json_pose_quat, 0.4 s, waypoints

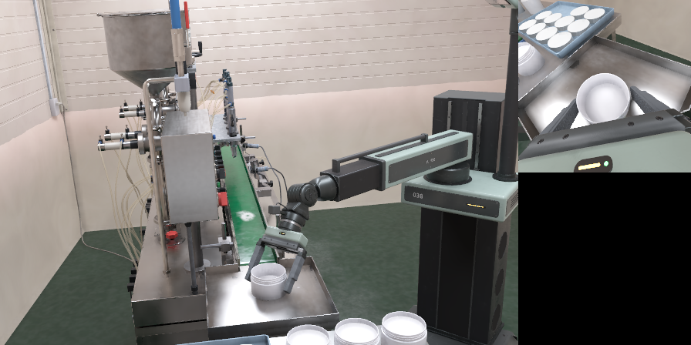R 881 -164 127, 71 4 -71, 5 -100 0, 110. Camera 1861 621 824, -74 -60 -30, -62 79 -5
{"arm": {"position": [0.881, -0.164, 0.127], "rotation": [0.010, -0.923, -0.023, -0.383], "gripper": 0.110}}

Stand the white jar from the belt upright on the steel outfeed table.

{"arm": {"position": [0.853, -0.166, 0.156], "rotation": [0.011, -0.892, -0.022, -0.452]}}
